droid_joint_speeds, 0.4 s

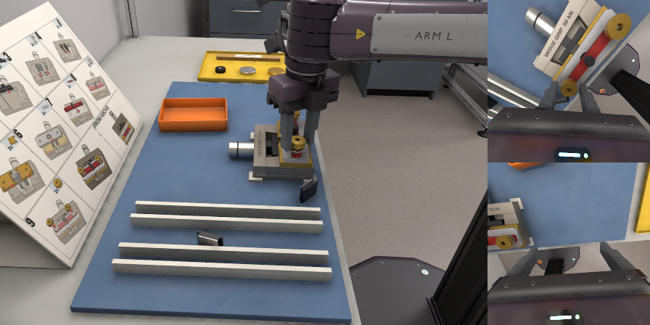R joints -8 1 -8 103 0 -95 9, 407 -175 124, 0 0 -100, 0 -100 0, 110. L joints 11 2 -19 79 -75 -84 -146, 419 70 92, 0 0 -100, -86 -51 0, 38. Torso joints 945. Base. Camera 490 641 450, 3 -81 -59, -100 -5 2

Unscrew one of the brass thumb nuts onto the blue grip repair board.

[0.00, 0.00, 0.00, 0.00, 0.00, 0.00, 0.00, 0.00, 0.04, 0.03, -0.04, -0.02, -0.11, 0.04, -0.10, 1.00, 0.000, 0.000, 0.000, 0.000]
